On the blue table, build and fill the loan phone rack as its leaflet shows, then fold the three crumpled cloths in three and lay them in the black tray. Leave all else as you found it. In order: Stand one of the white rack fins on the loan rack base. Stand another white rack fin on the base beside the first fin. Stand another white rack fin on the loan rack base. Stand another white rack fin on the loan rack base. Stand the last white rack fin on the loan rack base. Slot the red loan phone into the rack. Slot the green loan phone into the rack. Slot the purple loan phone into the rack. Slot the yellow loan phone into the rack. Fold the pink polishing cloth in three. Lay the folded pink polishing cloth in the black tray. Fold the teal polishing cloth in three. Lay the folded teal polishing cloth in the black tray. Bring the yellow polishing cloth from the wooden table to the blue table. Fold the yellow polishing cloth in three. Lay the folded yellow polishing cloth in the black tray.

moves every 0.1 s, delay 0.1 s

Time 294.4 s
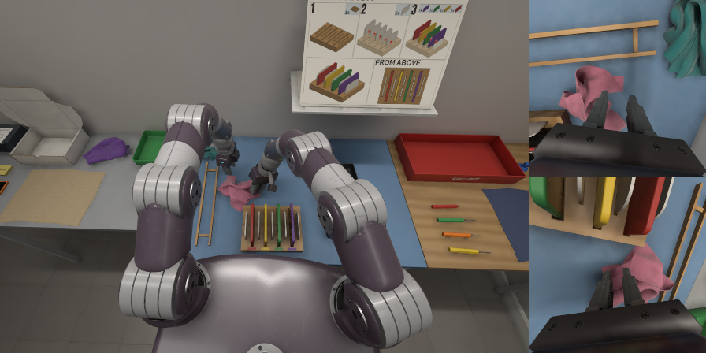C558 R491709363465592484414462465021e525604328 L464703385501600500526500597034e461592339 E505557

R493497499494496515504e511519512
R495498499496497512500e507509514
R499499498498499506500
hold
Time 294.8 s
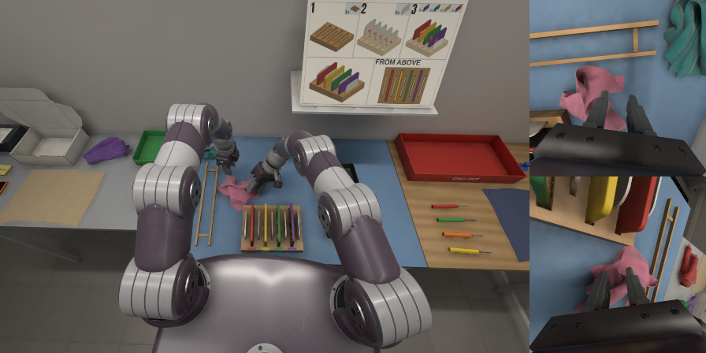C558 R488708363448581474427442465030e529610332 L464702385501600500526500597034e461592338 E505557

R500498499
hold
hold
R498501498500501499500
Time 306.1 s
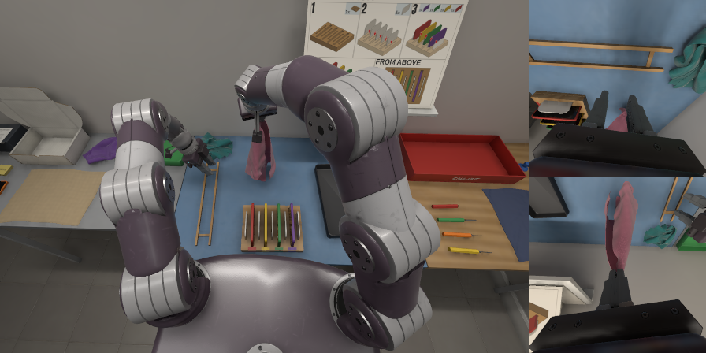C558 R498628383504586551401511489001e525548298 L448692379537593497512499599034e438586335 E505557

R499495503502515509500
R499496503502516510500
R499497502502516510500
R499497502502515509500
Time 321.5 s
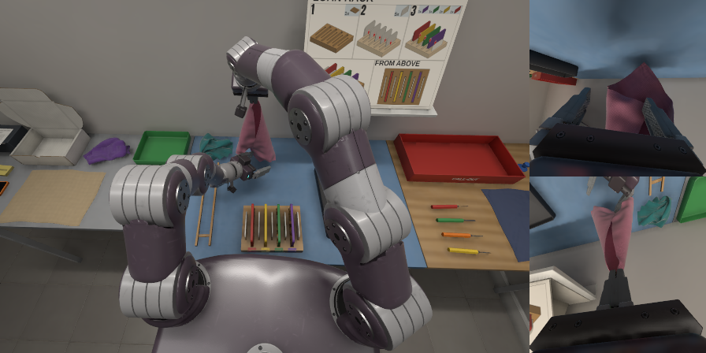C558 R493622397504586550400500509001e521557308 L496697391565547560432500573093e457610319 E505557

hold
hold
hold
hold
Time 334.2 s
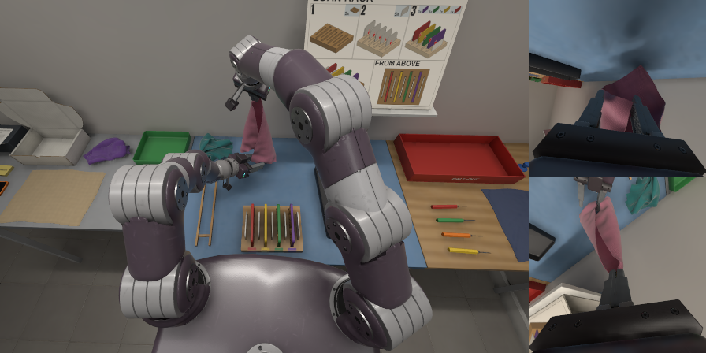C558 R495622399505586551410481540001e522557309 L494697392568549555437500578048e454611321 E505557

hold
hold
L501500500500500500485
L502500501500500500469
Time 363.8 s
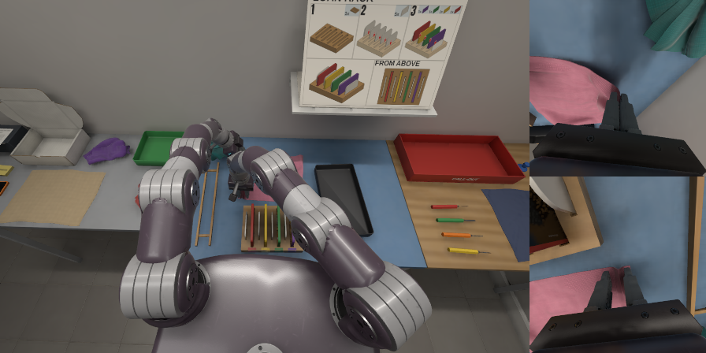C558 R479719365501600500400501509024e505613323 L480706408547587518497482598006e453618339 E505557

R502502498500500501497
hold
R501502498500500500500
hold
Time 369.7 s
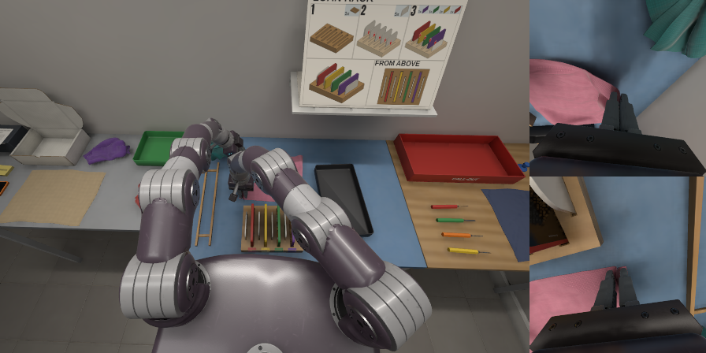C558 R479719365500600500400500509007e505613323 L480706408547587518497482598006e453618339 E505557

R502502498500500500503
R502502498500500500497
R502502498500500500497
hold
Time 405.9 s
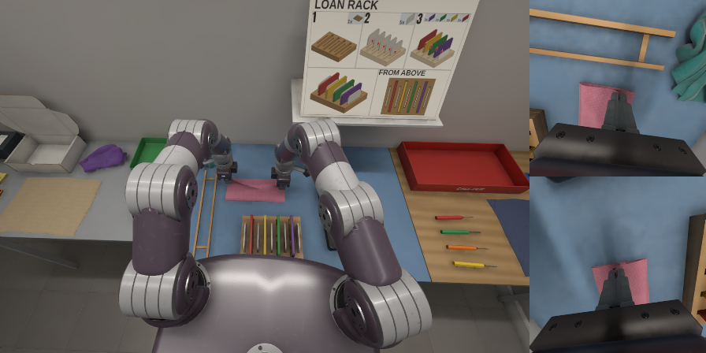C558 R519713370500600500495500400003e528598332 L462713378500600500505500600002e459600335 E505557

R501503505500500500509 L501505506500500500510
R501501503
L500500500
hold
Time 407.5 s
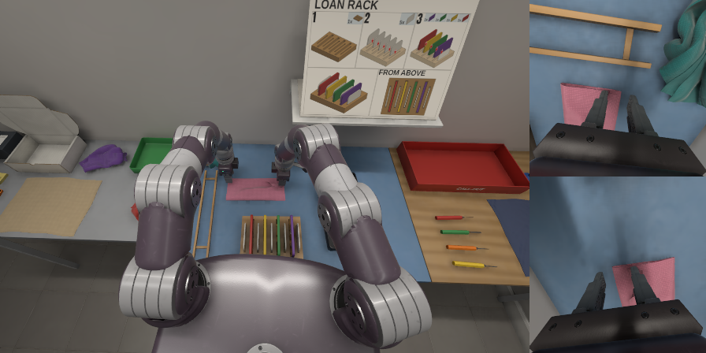C558 R520714381502599516496516401046e529601332 L463716384500600500505500600036e460606337 E505557

hold
R500498501502500500500
R500496504503500500500
R500494505504500500500
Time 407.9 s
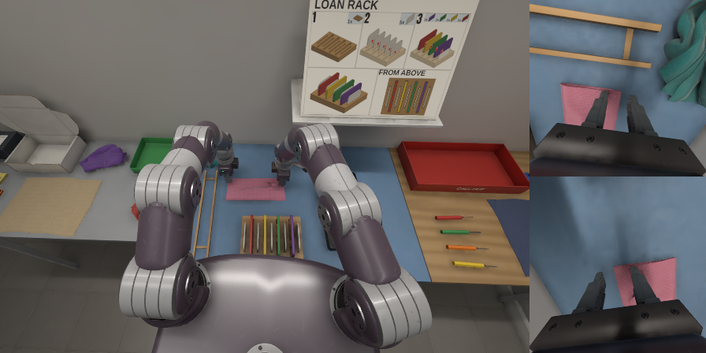C558 R520714382502598517496517402046e528601332 L463716384500600500505500600036e460606337 E505557

R499493505505500500500
R498493504504500499500
R496492501503500498496
R495491498501499497500
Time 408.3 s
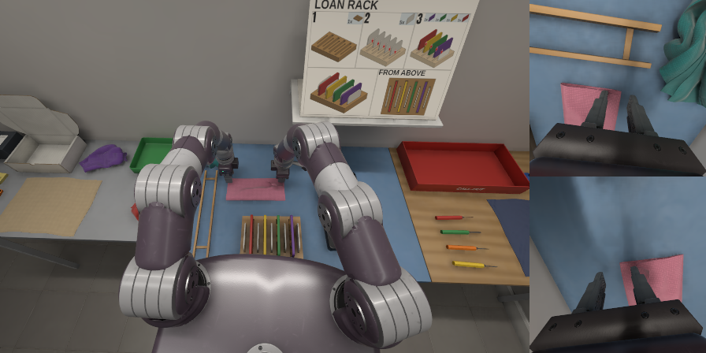C558 R519711385503597523496523403046e528599332 L463716384500600500505500600036e459606337 E505557

R494491496499499497500
R494492495499499497500
R495493496499499498500
R497496496
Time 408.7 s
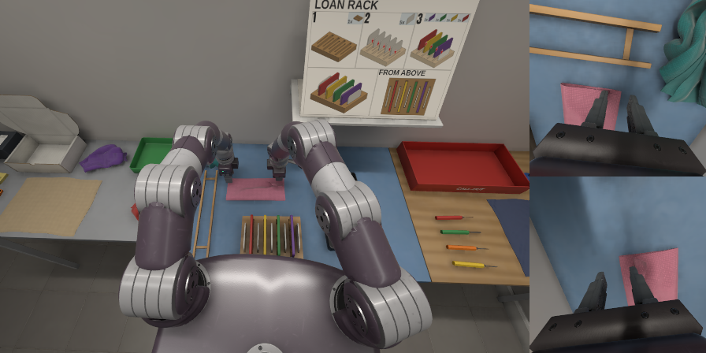C558 R516708383507597522498523403042e525597330 L463716384500600500505500600036e460606337 E505557

R499498498500500499497
R501499499500500500497
hold
hold
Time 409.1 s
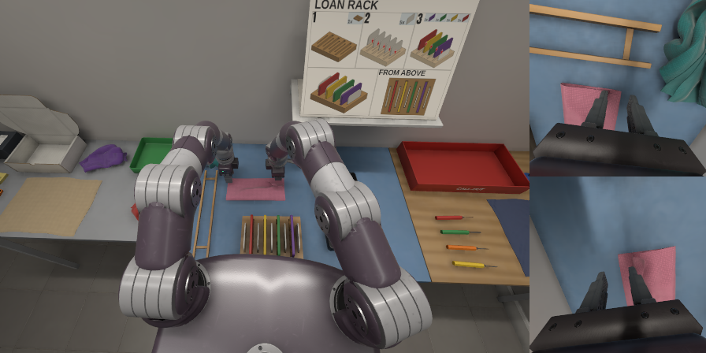C558 R516708383507597522499522402039e524596330 L463716384500600500505500600036e460606337 E505557

hold
R500500494 L501499497
R501501490499499501497 L503500496500499500497
R501502487498499502500 L504500495500498500500
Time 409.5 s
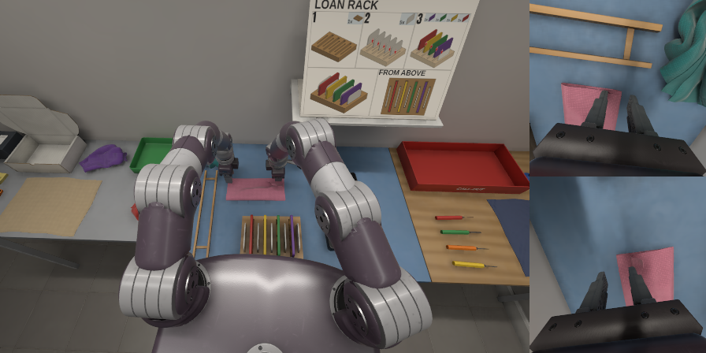C558 R516708382507597522499522402036e524596330 L463716383500600500505500600036e460606337 E505557

R502503484497500503500 L504500494500498501497
R501502485498500503500 L504501495
R502503487498499502500 L504502496501499500500
R501506491 L502502497
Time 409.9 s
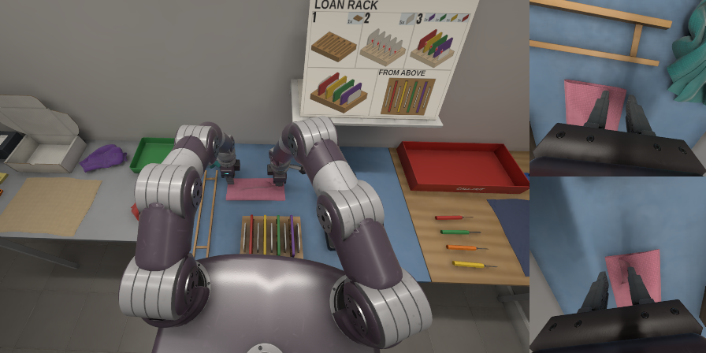C558 R516709376503598519499519402036e525594330 L464717382500600500502500600032e461605337 E505557

R500509495499500501497 L501503499500499500500
R500510498500500501497 L500504499
R501509500 L500504499
R501504504502500500500 L500503499
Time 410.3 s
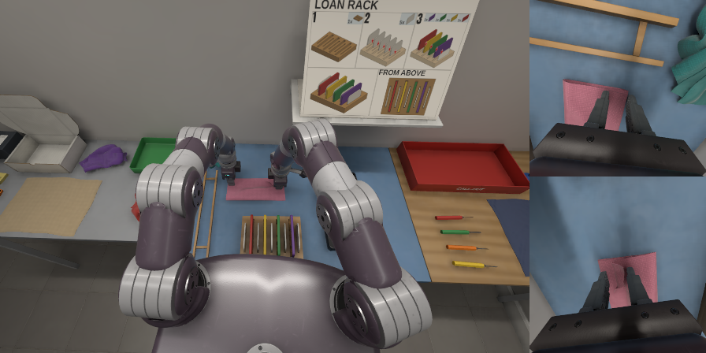C558 R516713375502598517499517402033e525596330 L465719381500600500501500600032e461607337 E505557

R501501509503500500500 L501501499
R501499511503500500500 L501500499
R501499512504500499500
R501498513504500499500
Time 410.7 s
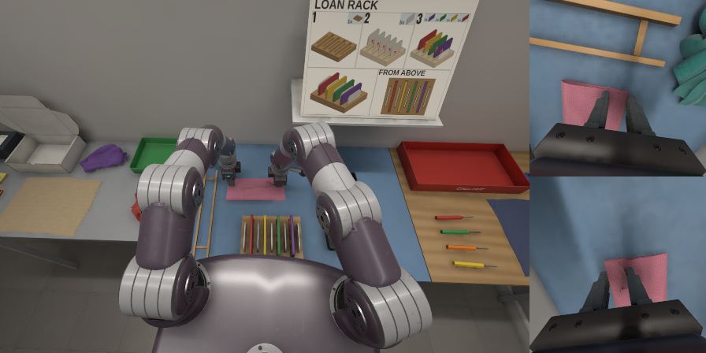C558 R516714379502598521499521402033e525599331 L465720381500600500501500600032e461608337 E505557

R501499512504500500500
R501499511504500500500
R501499510504500500500
R501499510504500500500
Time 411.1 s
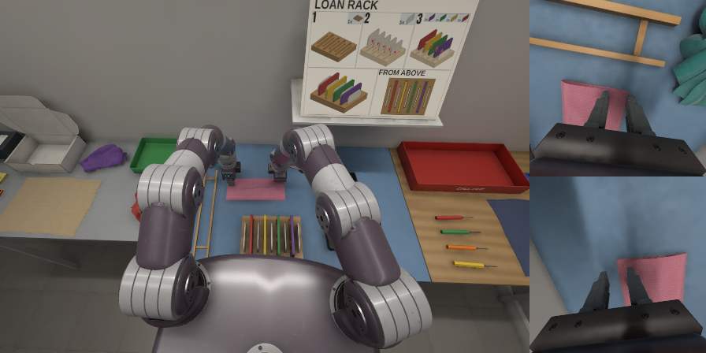C558 R516714384503596527500527404033e526601331 L465720381500600500501500600032e461608337 E505557

R501499510504500500500
R501497509504500500500
R501495506503500500500
R500491502
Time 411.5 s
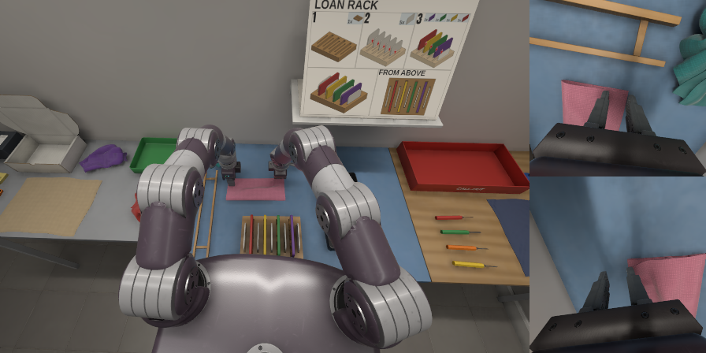C558 R517714389503595532500532405033e526603331 L465720381500600500501500600032e461608337 E505557

R500490499500500500500
R501492494497500500500
R501496489493501500500
R500499486491500500500
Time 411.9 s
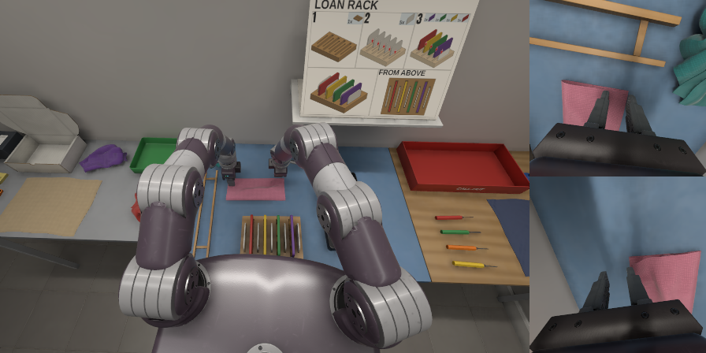C558 R517711388503596529499529404033e526600331 L465720381500600500501500600032e461608337 E505557

R499500485491500501500
R500499486491500501500
R500499489493500501500
R500499493496500501500
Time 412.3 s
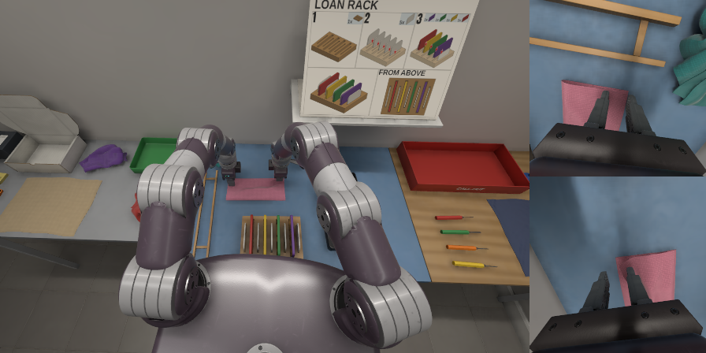C558 R517711382502599516499516401033e527599331 L465720381500600500501500600032e461608337 E505557

hold
hold
hold
R500502499498500499500
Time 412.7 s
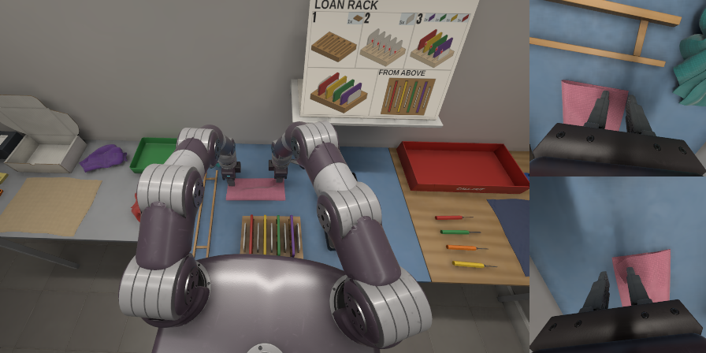C558 R516711381501599514499514401033e527599331 L465720381500600500501500600032e461608337 E505557

R500505499496500498500
R500508499494501498500
R500508499493501498500
R500509498493500498500
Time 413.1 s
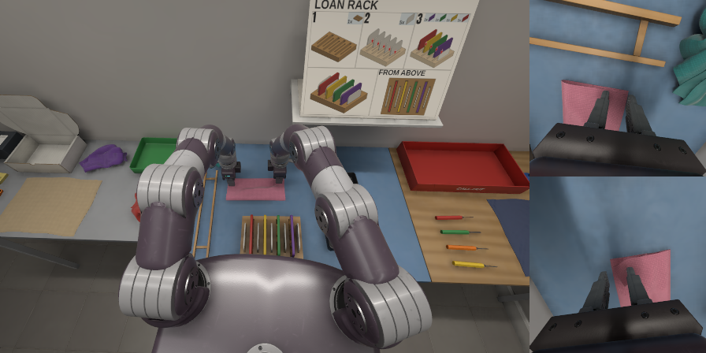C558 R516713381504600507498507400033e527603332 L465720381500600500501500600032e461608337 E505557

R500508498494500499500
R500507498
R501506498
R501505498
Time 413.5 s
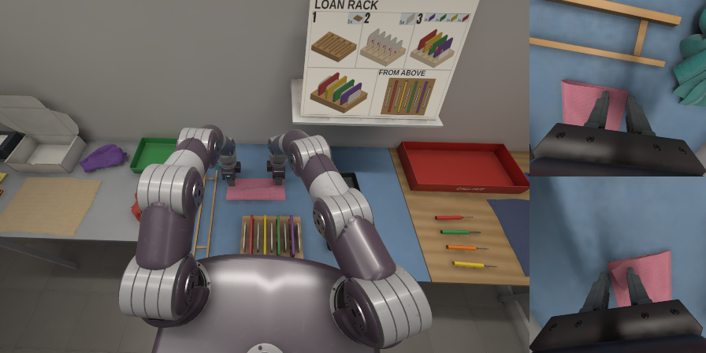C558 R516717381505600500498500400033e527611332 L465720381500600500501500600032e461608337 E505557

R500504499
hold
hold
hold
hold
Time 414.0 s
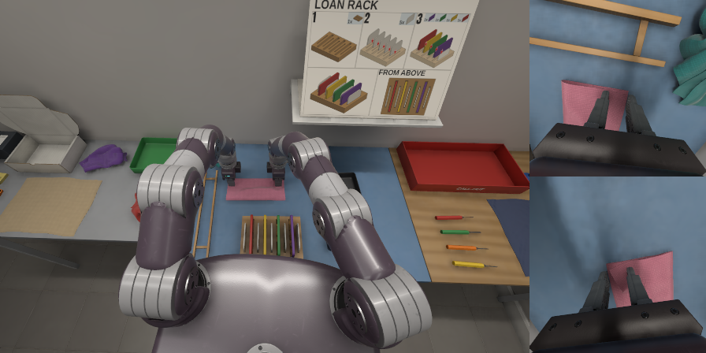C558 R516719381505600500498500400033e526613332 L465720381500600500501500600032e461608337 E505557

R501501499 L500500499
L500501499
R501501499
hold
hold
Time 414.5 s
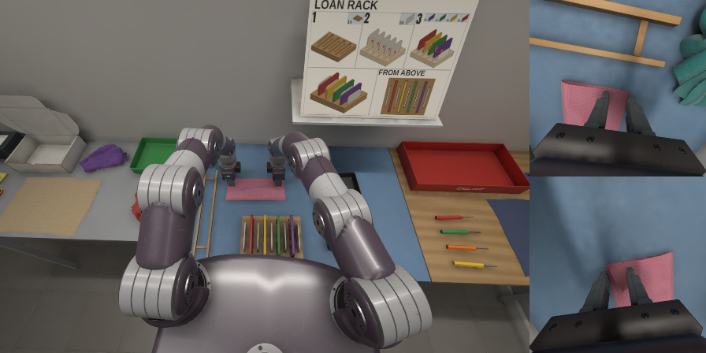C558 R516719381505600500498500400033e527614333 L465720382500600500501500600032e461608337 E505557

R501502499500500500496 L500501499500500500496
L500502499
hold
hold
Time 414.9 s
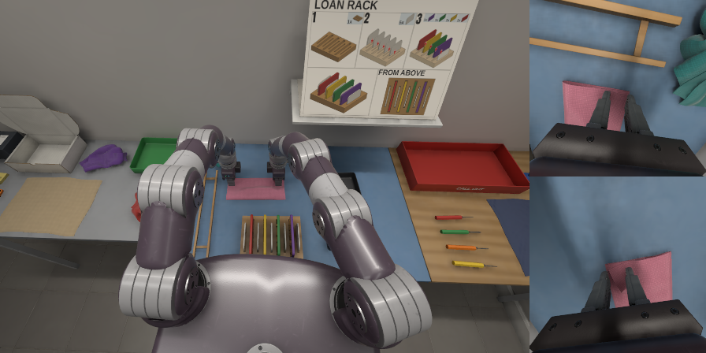C558 R516719382505600500498500400029e527614333 L465720382500600500501500600028e461608337 E505557

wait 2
L500501500501500500497
L500501500501500500490
R501503499 L500501499500500500497
R501502499
L500502499500500500490
L500502499501501500490
L501501499501501500509
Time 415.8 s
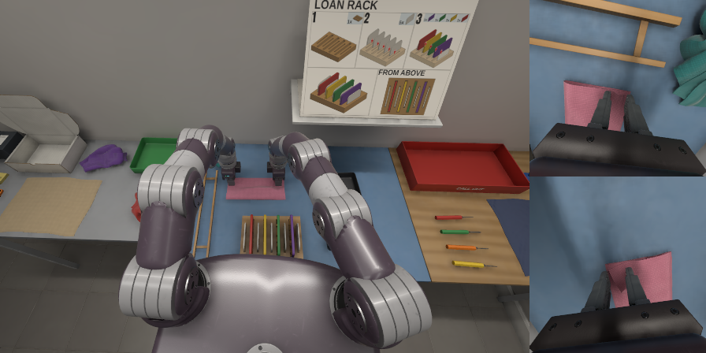C558 R516719382505600499498500400029e527614333 L465720382500600499501501600018e461608337 E505557

L501501499500500500500
L500502500
hold
L500501499
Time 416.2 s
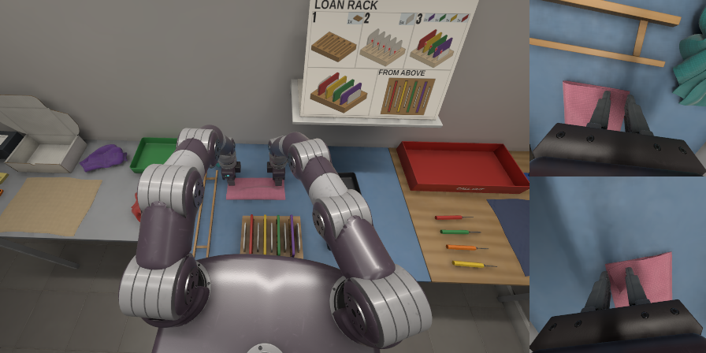C558 R516719381505600499498500400029e527614333 L465720382500600500501500600028e461608337 E505557

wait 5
L500502499
hold
R501503499
hold
R501502499
hold
hold
hold
L500501499
hold
hold
L501502499
hold
hold
hold
L500501499
hold
L500502499
hold
hold
hold
hold
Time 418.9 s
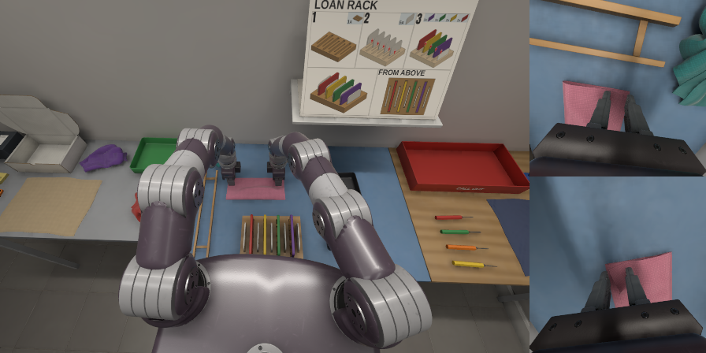C558 R516719382505600499498500400029e527614333 L465720382500600500501500600027e461608338 E505557

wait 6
R501502499500500499495 L500501499500500500495
hold
L500502499
R501502499501500500497
hold
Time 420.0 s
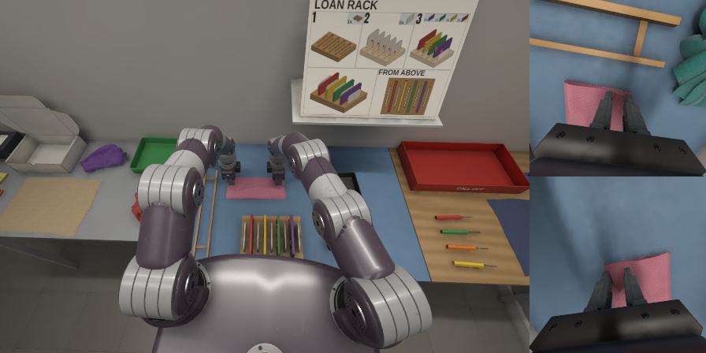C558 R516719381506600499498499400024e526615333 L465720382500600499501501600023e461608338 E505557

hold
R501502499500500500497 L500501499501500500496
hold
L500502499
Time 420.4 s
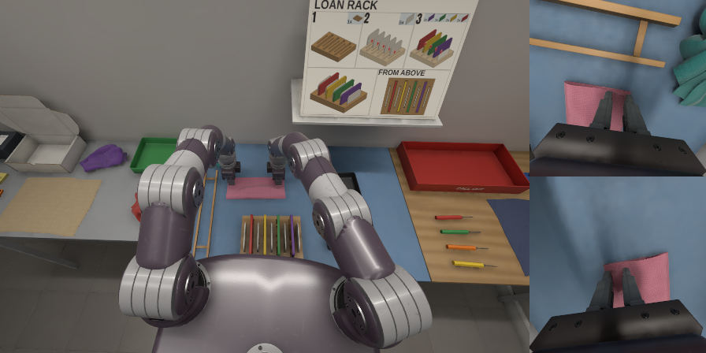C558 R516719381505600499498500400020e527614333 L465720382500600500501500600021e461608337 E505557

L500502499500500500497
hold
R501503499
R501503499500500500493 L500502499500500500497
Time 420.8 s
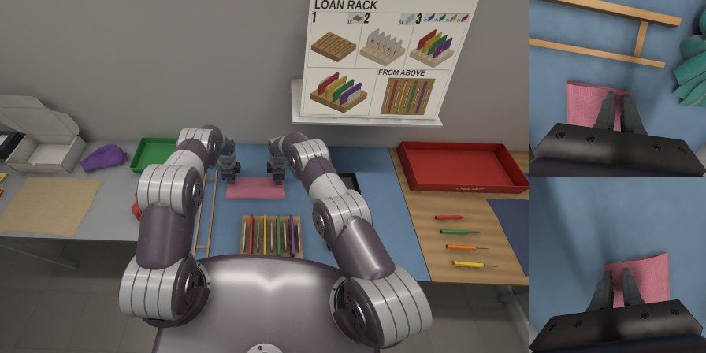C558 R516719382505600499498500400020e527614333 L464720382500600500501500600016e461608338 E505557

R501502499
L500502500
hold
R502502499500500500492 L500501499501500500493
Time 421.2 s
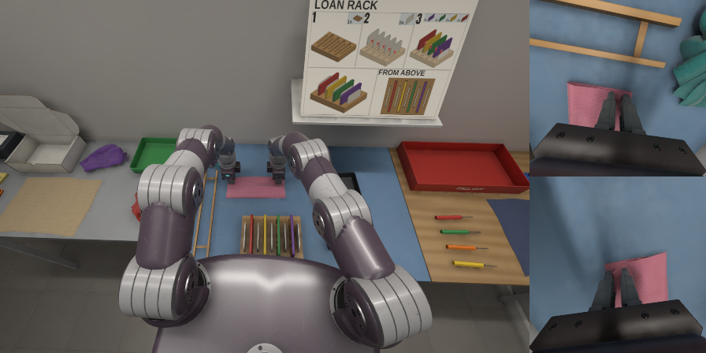C558 R516719382505600499498499400015e527614333 L464720382500600500501500600014e461608338 E505557

R502502499500500500492 L500502499501500500493
R501502499501500500495 L500502499500500500495
hold
R501502498500500500500
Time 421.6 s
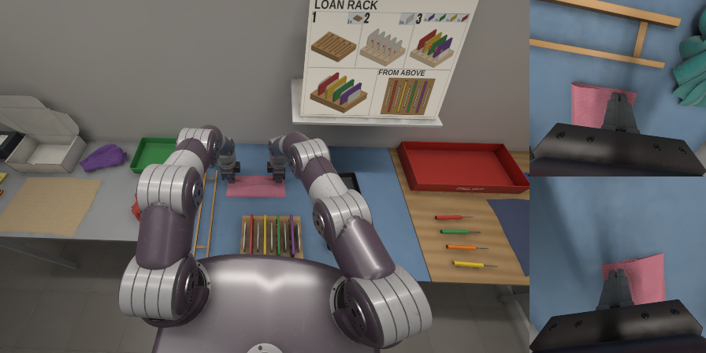C558 R516719382505600500498500400002e527614333 L464720382500600500501500600003e461608337 E505557

hold
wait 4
R501501498499500500510 L500500499499501500510
R501499498498500500516 L500498499499501501515
R501498497 L501497498499500501500
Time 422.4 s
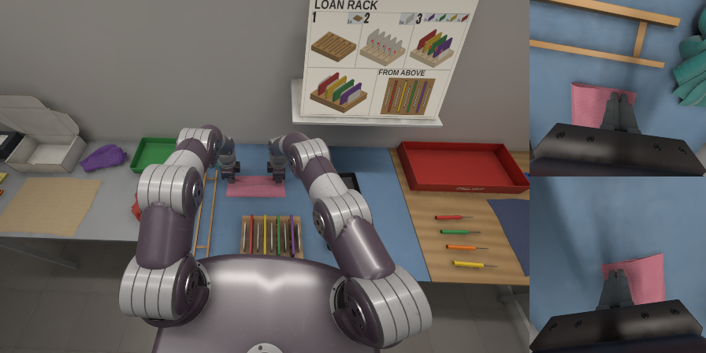C558 R516719381505600499498499400015e527614333 L464719382500600499502501600017e461608337 E505557

R500496497499500500508 L501495498499500500508
R500496496 L500496497
R500498497500500500506 L500498498500500500506
R501500497 L501500498
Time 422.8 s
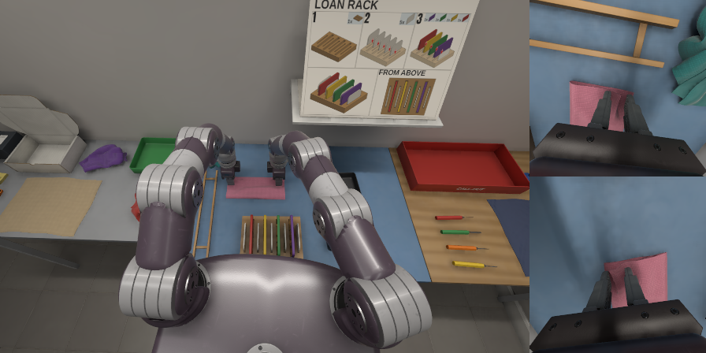C558 R516718380505600497498497400032e527613332 L464718381500600498502502600032e461607337 E505557

R501500498
R501501498 L500501498
R500501498 L500501499
R500502499 L500501499
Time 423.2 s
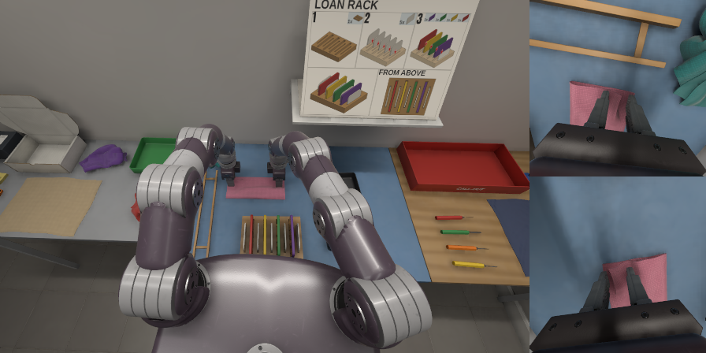C558 R517719380505600497498497400032e527613332 L464719381500600498502502600032e461607337 E505557

L501501499
hold
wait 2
R501501498 L500500499
R501502498 L500502499
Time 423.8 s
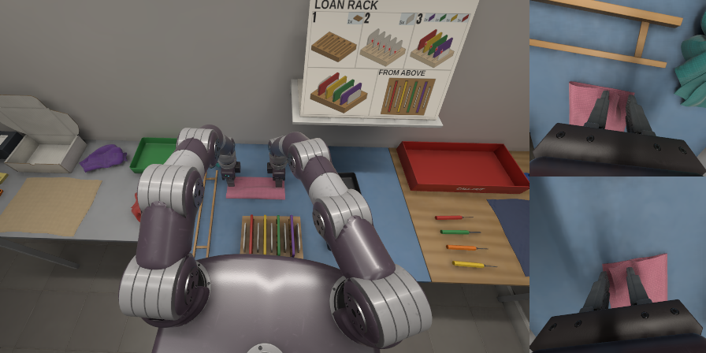C558 R516719380505600497498497400032e527614332 L464720381500600498502502600032e461608337 E505557

R501503499
hold
L500502499
hold
hold
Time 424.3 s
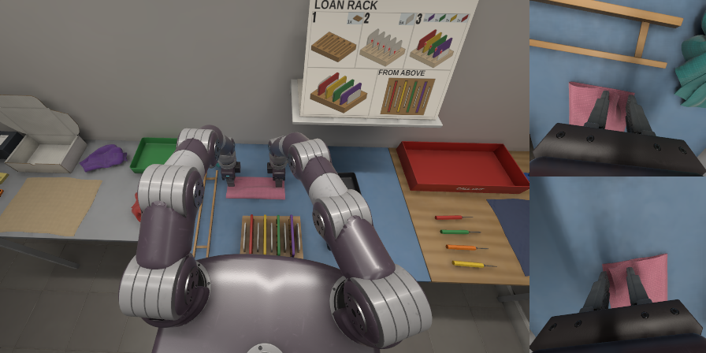C558 R516719380505600497498497400032e527614333 L464720381500600498502502600032e461609338 E505557

R501503498500501500494 L500502499500500500494
hold
R501503499500500500500
L500503499
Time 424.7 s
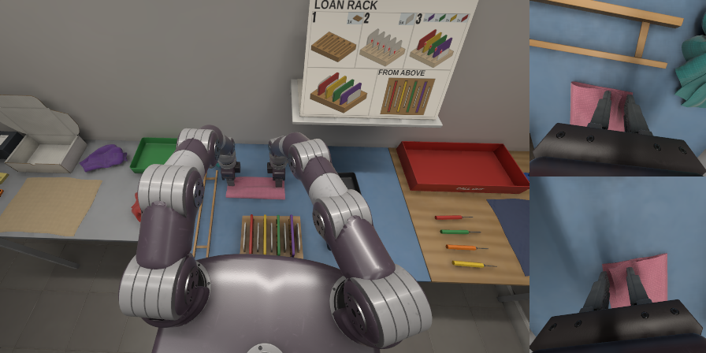C558 R516719380505600497497497400032e527614333 L464720381500600498502502600026e461609338 E505557

hold
L500502499
R501503499500500500497
hold
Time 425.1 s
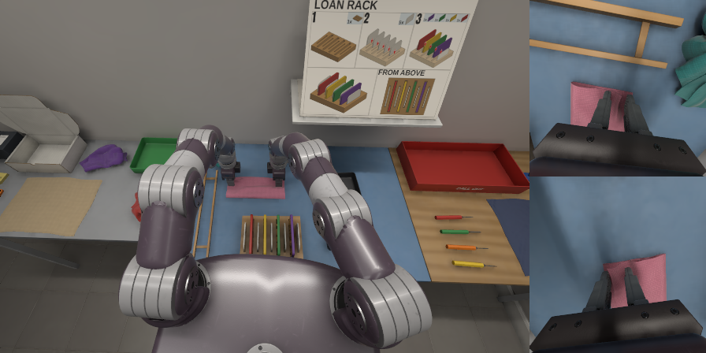C558 R516719380505600497498497400024e527615333 L464720381500600498502502600026e461609338 E505557

R501503499500500500495 L500503499500500500494
hold
L500502500500500500497
R501502499
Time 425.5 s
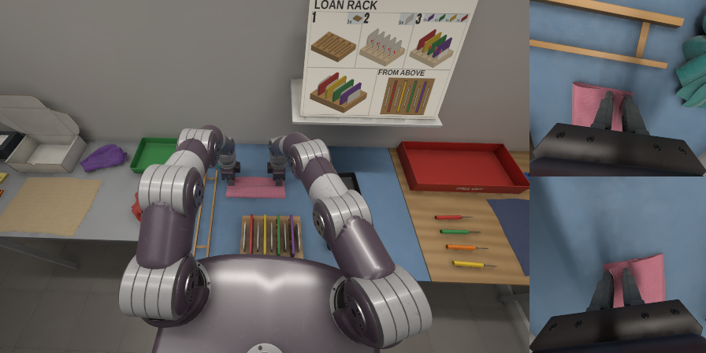C558 R516719381505600497498497400020e527615333 L464720381500600497502503600018e461609338 E505557

R501503499500500500493 L500502500501500500495
hold
hold
L500503500
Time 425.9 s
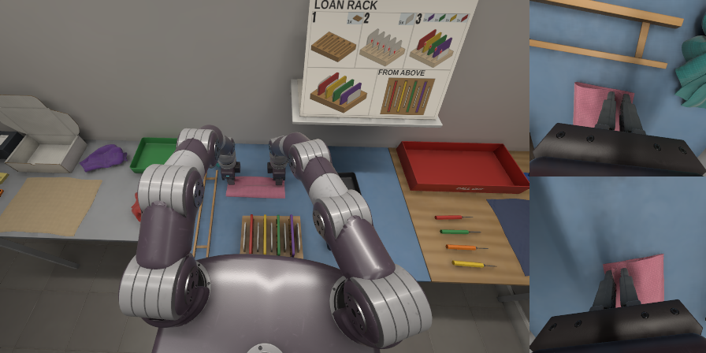C558 R516719380505600497498497400013e527615333 L464720381500600498502502600014e461609338 E505557

R502502499501500499493 L500503500500500500493
R502503499501500499493 L500502499500500500493
R501503498500500500500
R501503498 L500503499
